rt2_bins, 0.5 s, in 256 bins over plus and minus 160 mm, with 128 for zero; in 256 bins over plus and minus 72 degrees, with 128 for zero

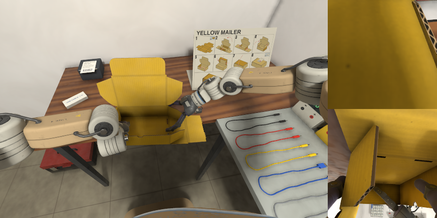R 460 -99 904, 3 77 -64, -100 4 0, 97, tips 0 -58 146, 0 56 147. L 487 113 888, 75 10 -65, -4 99 10, 4, tips 0 13 144, 0 -8 142. Base. Camera 95 -16 1411, 63 -12 -76, -19 -98 0

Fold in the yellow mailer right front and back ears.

0 128 145 128 128 128 127 43 128 128 128 128 126 128 128 128 128 128 128 128 255 128 137 132 128 119 132 128 128 128
